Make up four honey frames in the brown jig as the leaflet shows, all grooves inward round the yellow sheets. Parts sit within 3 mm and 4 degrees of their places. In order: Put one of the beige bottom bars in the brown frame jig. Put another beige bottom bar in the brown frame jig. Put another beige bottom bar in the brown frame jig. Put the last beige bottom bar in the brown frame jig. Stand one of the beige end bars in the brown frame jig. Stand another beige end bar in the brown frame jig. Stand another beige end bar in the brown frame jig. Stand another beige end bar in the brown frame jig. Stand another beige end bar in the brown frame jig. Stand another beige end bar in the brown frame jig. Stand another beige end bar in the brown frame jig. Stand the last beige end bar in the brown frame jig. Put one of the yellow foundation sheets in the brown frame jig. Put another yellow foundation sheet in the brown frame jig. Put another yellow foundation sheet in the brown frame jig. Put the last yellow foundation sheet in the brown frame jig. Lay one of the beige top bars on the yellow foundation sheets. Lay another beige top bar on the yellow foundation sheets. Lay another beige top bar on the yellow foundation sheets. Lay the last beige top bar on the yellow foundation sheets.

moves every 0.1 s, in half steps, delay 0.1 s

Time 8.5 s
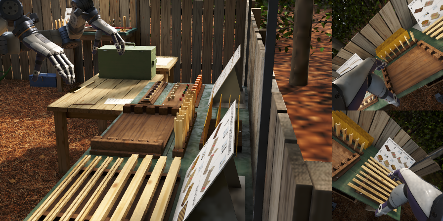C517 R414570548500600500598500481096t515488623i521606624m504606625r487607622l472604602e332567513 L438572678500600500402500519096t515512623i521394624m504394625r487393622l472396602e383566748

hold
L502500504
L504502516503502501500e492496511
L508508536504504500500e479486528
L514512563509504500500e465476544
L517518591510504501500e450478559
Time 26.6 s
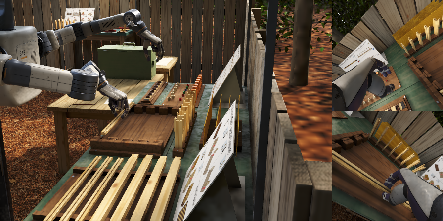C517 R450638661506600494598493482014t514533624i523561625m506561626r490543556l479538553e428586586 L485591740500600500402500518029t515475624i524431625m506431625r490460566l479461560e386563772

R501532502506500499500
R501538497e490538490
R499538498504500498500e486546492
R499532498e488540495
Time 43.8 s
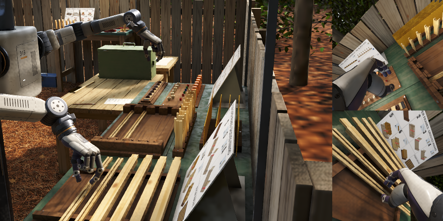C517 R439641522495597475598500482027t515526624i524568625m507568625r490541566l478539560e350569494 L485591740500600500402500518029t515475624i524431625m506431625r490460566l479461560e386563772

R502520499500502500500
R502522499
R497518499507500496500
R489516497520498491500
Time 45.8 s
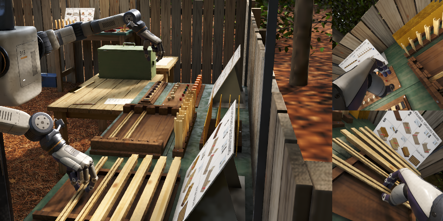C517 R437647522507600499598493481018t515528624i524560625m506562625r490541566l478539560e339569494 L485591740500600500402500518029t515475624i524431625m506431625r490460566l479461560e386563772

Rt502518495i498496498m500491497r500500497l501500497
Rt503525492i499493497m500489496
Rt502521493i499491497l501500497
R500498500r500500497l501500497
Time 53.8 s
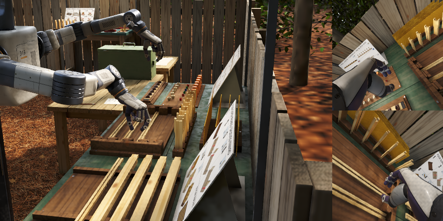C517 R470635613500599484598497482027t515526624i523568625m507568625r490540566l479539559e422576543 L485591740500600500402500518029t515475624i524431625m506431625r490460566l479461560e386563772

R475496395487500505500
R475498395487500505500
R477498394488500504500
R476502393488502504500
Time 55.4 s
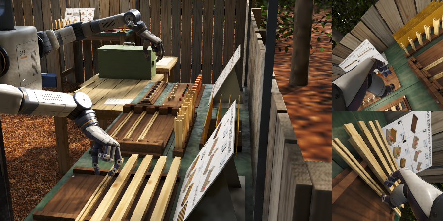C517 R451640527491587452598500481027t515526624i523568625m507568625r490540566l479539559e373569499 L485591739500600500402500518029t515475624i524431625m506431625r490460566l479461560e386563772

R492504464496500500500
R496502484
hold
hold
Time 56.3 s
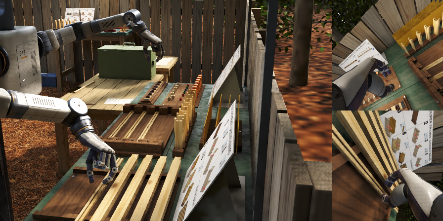C517 R449642520491586449598500481027t515526624i523568625m507568625r490540566l479539559e370570498 L485591740500600500402500518029t515475624i524431625m506431625r490460566l479461560e386563772

R496522500
R495518498507498501500
R491512496521498497500
R490506494533500494500
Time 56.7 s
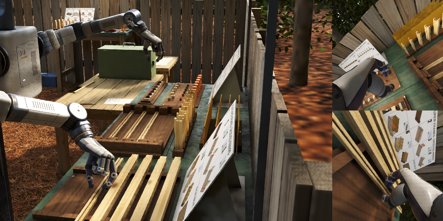C517 R448645520491589455598501482027t515526624i523568625m507568625r490540566l479539559e368571497 L485591740500600500402500518029t515475624i524431625m506431625r490460566l479461560e386563772

R490502494537500493500
R493502492538500491500
R495502491539500488500
R495504491537500484500
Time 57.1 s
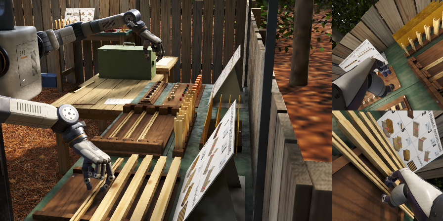C517 R447646520497598480598499482027t515526624i523568625m507568625r490540566l479539559e356570495 L485591740500600500402500518029t515475624i524431625m506431625r490460566l479461560e386563772

R495506491536500483500
R495504496528500485500
hold
R500500500505500497500
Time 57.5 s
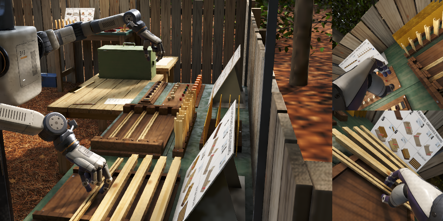C517 R446647519506600498598493481027t515526624i523568625m507568625r490540566l479539559e348570494 L485591739500600500402500518029t515475624i524431625m506431625r490460566l479461560e386563772

hold
hold
R499502498t500505500i500496500m499495500
hold
R500502500i500496500m500495500
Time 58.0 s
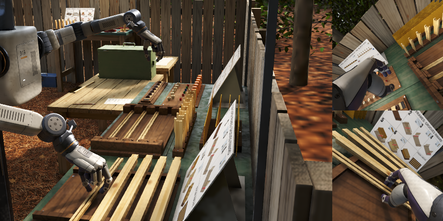C517 R446647519507600499598493481023t515528624i523566625m506565625r490540566l479539559e348570494 L485591740500600500402500518029t515475624i524431625m506431625r490460566l479461560e386563772

R501500502t500504500i500495500m500495500
R501490506t500504500m500495500
R501478511t500499500i500495500m500500499
R506460524t501508498i500498499m500497498
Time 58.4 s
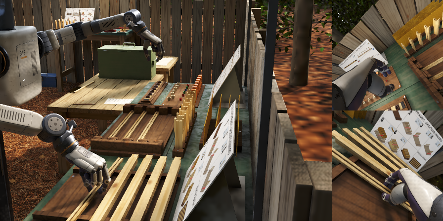C517 R446646520507600499598493481016t515530625i524562626m506561626r490540566l479539559e348569494 L485591740500600500402500518029t515475624i524431625m506431625r490460566l479461560e386563772

R511450542t502516495i499495498m500494497r500500498l500500498
R524452569t503523492i499493497m499490496r500500497
R533464589i498491496l501500497e565494503
R537478603t502520493i498490497m499489496r500500497e587494510
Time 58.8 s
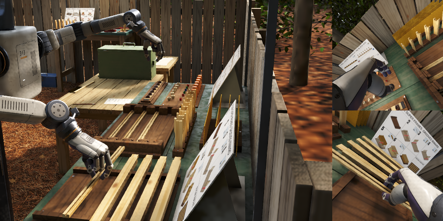C517 R449637530507600499598493481014t515533624i524562625m506561625r490540563l479539558e355569495 L485591740500600500402500518029t515475624i524431625m506431625r490460566l479461560e386563772

R540488603r500500497l501501498
R539496606l500500498
R539498606r500500497l500500498
R539498606
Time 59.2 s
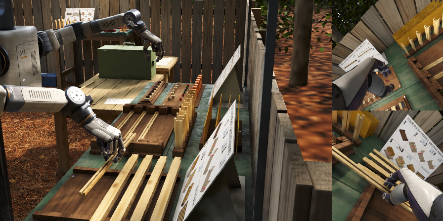C517 R457635552507600499598493481014t515532624i523562625m506561625r490540560l479540555e375569499 L485591740500600500402500518029t515475624i524431625m506431625r490460566l479461560e386562772

R539498606t501520493r500501497l500501498e606502549
R538500604
R539498606
R539498606r499501499l500501498
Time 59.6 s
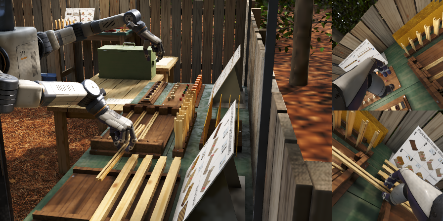C517 R465635573507600499598493481014t515532624i523562625m506561625r491540558l479540553e396570511 L485591740500600500402500518029t515475624i524431625m506431625r490460566l479461560e387563772

R539500606
R539498606499498498500
R539498606r500502499
R539500606
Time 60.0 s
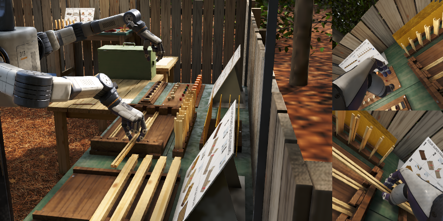C517 R473634595507600499598493482014t515532624i523562625m506561625r490541557l478541551e413572527 L485591739500600500402500518029t515475624i524431625m506431625r490460566l479461560e387563772

R539500606
R539500606500500500500
R539502606498500501500
R539502606
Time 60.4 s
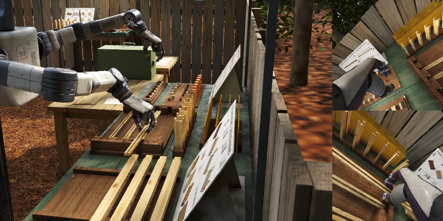C517 R481635616506600498598493482014t515532624i523562625m506561625r490543556l478541551e424574547 L485591740500600500402500518029t515475624i524431625m506431625r490460566l479461560e387563772

R538502607
R537502605498500501500
R537502603
R534502593e508524603
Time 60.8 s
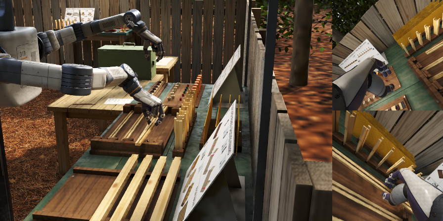C517 R489635638505600497598495482014t515532624i523562625m506561625r490543556l478541551e430575570 L485591740500600500402500518029t515475624i524431625m506431625r490460566l479461560e387563772

R529502578499498498500e500532589
R520504553
R514502534
R506502515
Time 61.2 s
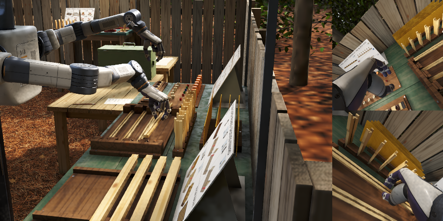C517 R494636652505600496598494483014t515532624i523562625m506561625r490543556l478541551e430579584 L485591740500600500402500518029t515475624i524431625m506431625r490460566l479461560e386562772

hold
R500500500
hold
hold
Rt500520493l501499502
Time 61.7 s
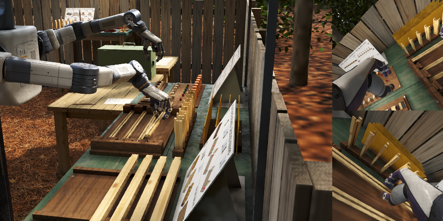C517 R494636654505600496598494483014t515532624i523562625m506561625r490543556l478541551e430579585 L485591740500600500402500518029t515475624i524431625m506431625r490460566l479461560e386562772

hold
Rl501499502
Rl501499501
Rt502520493l501498501
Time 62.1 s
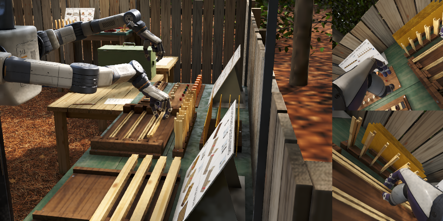C517 R494636654505600496598494483014t514532624i523561625m506561625r490543556l479539553e430579585 L485591740500600500402500518029t515475624i524431625m506431625r490460566l479461560e386562772

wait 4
R501504497496500500500
R503508496493500499500
R504516498
R503522501
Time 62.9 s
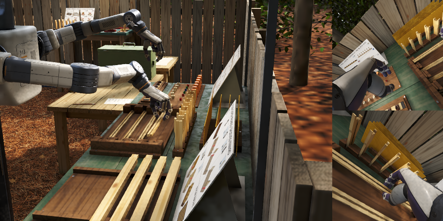C517 R495637653506600493598493483014t514532624i523561625m506561625r490543556l479538553e429579586 L485591740500600500402500518029t515475624i524431625m506431625r490460566l479461560e386562772

R501526502502500499500
R501524502504500500500
R500530500506498499500
R499534498
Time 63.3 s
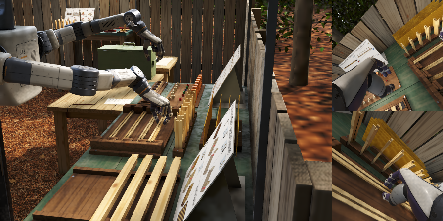C517 R495643654506600496598493484014t514532624i523561625m506561625r490543556l479538553e429582586 L485591740500600500402500518029t515475624i524431625m506431625r490460566l479461560e386562772

R499534498502500499500
R500524500
R500514500
hold
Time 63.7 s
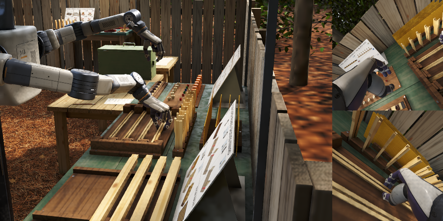C517 R495648653507600496598493484014t514533624i523561625m506561625r490543556l479538553e428585586 L485591740500600500402500518029t515475624i524431625m506431625r490460566l479461560e386562772

hold
hold
R500504500t501515495i499493498m500492497l500499501 L505502497500504500500
Rt500505499i500498499m500497499l500500501 L510504493502508499500
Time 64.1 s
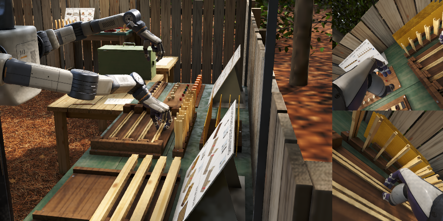C517 R495648653507600497598493484014t514533624i523561625m506561626r490543556l479538553e428585587 L485591739500600500402500519029t515475624i524431625m506431625r490460566l479461560e386562772

Rt500499500i500501500m500501500l500501500 L515508485503516496500
R500502500t500496500i500503500m500503500l500501500 L521510480502522495500
R500492500t500494500i500505500m500505500 L530512475503528494500
R499476498t501493500i500505500m500506499r500499502l500500502 L534514470505534493500
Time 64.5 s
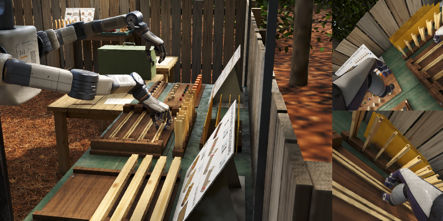C517 R495648653506600496598493484020t514529624i523565625m506564626r490543556l478539554e428585586 L490593736503600502406503533029t515475624i524431625m506431625r490460566l479461560e390562771

R493456483t501496500m500504499r500498506l500500503 L536516467505536493500
R483444464i500501500r500499504l501500503 L536514467505536493500
R471438438501500502500 L534514466505536493500
R463440420i501500500r500498503l501500502e499472402 L534514466504538491500
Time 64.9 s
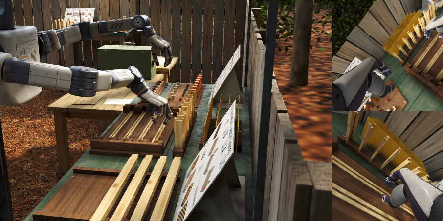C517 R492637647506600497598493484028t515525624i523568626m506568625r490541561l479539557e430579577 L497596729509600504417505556029t515475624i524431625m506431625r490460566l479461560e397561768

R458442409502502504500r500498504 L536516467504538491500
R457444407l500500502 L536516467505536493500
R457444407r500500502 L535516468505536493500
R456444406500500504500l500500501 L535516468505538493500
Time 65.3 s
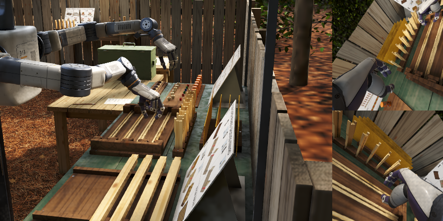C517 R483626628506600498598494483028t515525624i524568626m506568625r490539565l479539559e427573555 L505599722516599504435507576029t515475624i524431625m506431625r490460566l479461560e406561763

R454446407r500501501 L535516468504538491500
R456444406 L536516467504538491500
R457444407500500504500 L535514468505536493500e548500463
R457444407 L536516469507536492500
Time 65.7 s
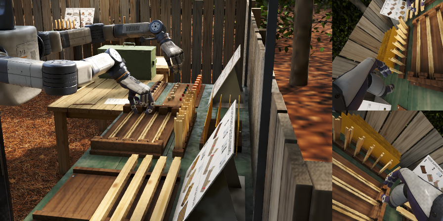C517 R473613607503600498598496483028t515525624i524568626m506568625r490540566l479539559e419566536 L513603715522597502461507592029t515475624i524431625m506431625r490460566l479461560e416563756

R456446406500502504500 L536514469507536492500
R455446408 L536516469505536493500
R456444406 L536518467505538493500
R457444407502500504500 L537522468505538493500
